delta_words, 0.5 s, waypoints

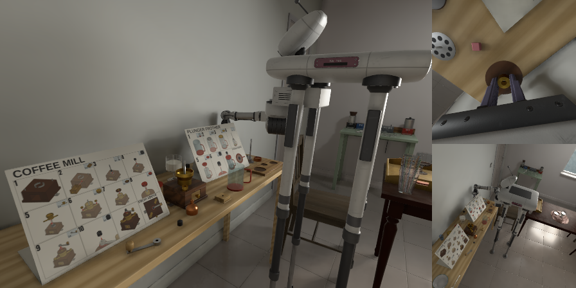R 77 415 1628, -1 100 0, -92 -1 -39, 24. Base. Camera 490, 1 24 97, 100 -3 0

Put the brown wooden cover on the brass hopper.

R left 57 up 154 near 95 tipaway 0 close 24 B500500500
